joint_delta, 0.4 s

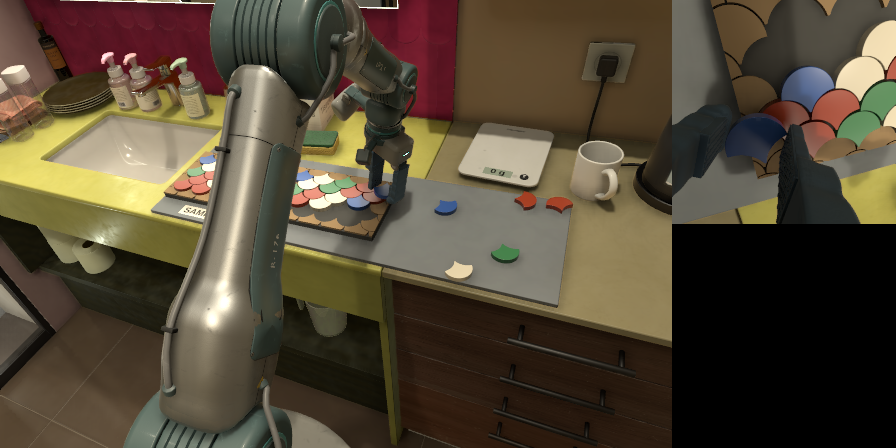R joints -2 39 89 15 47 19, 664 70 882, 10 19 -98, 43 88 21, 43. Torso joints 109. Base. Camera -76 -242 1500, 65 37 -67, 40 -91 -12

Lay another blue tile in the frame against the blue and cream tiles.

R427444614517408636492 B500500500
